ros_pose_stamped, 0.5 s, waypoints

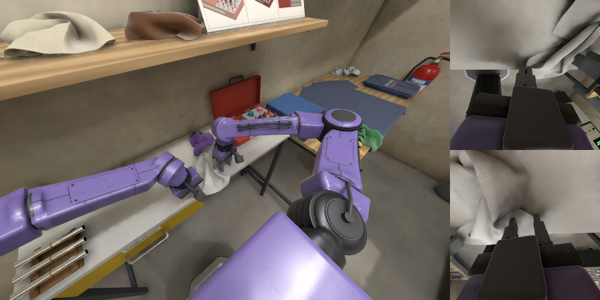R 423 -291 17, 0 0 -100, 14 -99 0, 36. L 387 -133 29, 0 -31 -95, 0 -95 31, 2. Base. Head -38 48. Camera 112 -49 556, 53 -41 -74, -62 -79 0
right_pose: {position: {x: 0.4230, y: -0.2909, z: 0.0174}, orientation: {x: 0.997, y: 0.073, z: 0.001, w: 0.001}}
right_gripper: {position: 0.0356}
left_pose: {position: {x: 0.3869, y: -0.1328, z: 0.0286}, orientation: {x: 0.988, y: 0.002, z: 0.001, w: 0.156}}
left_gripper: {position: 0.0019}
base: {forward: 0.0000, left: 0.0000, turn_left: 0.000}
head: {pan: -0.665, tilt: 0.838}

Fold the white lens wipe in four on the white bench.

right_pose: {position: {x: 0.4232, y: -0.2911, z: 0.0121}, orientation: {x: 0.997, y: 0.072, z: 0.001, w: 0.001}}
left_pose: {position: {x: 0.3869, y: -0.1326, z: 0.0286}, orientation: {x: 0.988, y: 0.002, z: 0.002, w: 0.157}}
left_gripper: {position: 0.0002}
base: {forward: -0.0001, left: 0.0000, turn_left: 0.000}
